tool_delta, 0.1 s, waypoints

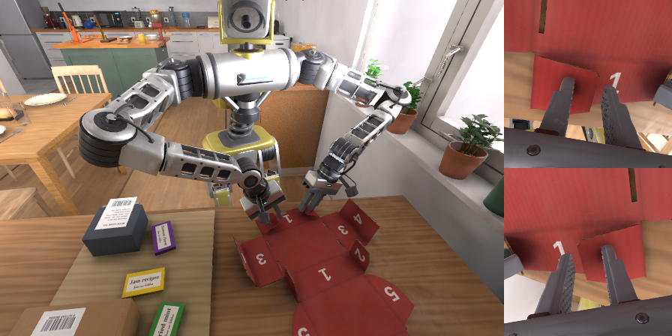R 68 522 462, 38 91 14, -85 41 -33, 28. L 176 522 505, -38 92 -14, -85 -40 -33, 28. Base. Camera 564, 0 59 81, 100 -1 0

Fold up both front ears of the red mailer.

R500501507503500500500 L500500507497500500500 B500500500
